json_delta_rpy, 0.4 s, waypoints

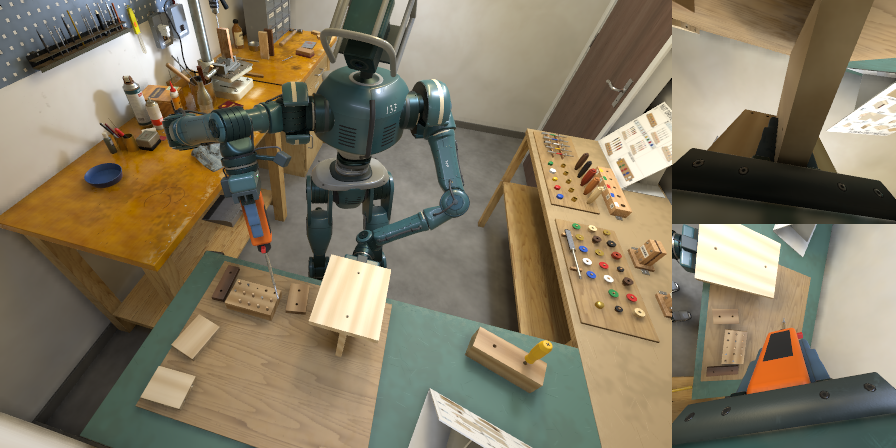R 498 -322 454, 44 14 -89, 90 1 44, 42. L 498 -87 129, 92 -39 0, 39 92 -2, 18. Base. Camera 976 -255 978, -66 14 -74, 15 99 5

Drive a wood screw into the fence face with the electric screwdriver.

{"right": {"position": {"x": -1.0, "y": 0.4, "z": 1.9}, "rotation": {"roll": 0.0, "pitch": -0.1, "yaw": 0.0}, "grip": 0.29}, "left": {"position": {"x": -1.3, "y": -0.4, "z": -16.4}, "rotation": {"roll": 0.3, "pitch": -0.8, "yaw": 0.0}, "grip": 0.01}, "base": {"forward": 0.0, "left": -0.1, "turn_left": 0.0}}
